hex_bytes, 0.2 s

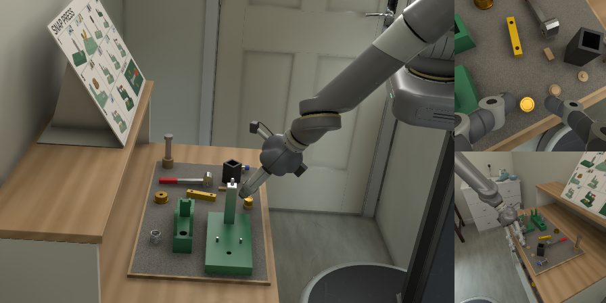R 113 710 1196, -44 85 29, 48 -5 88, 35, tips 0 -30 176, 30 124 157, 0 28 177, -30 124 157. Camera 1546, 3 46 89, 100 -7 0

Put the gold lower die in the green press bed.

7667EE8C98048027F4D5080080E7FF8008008008007EF7FF800800800
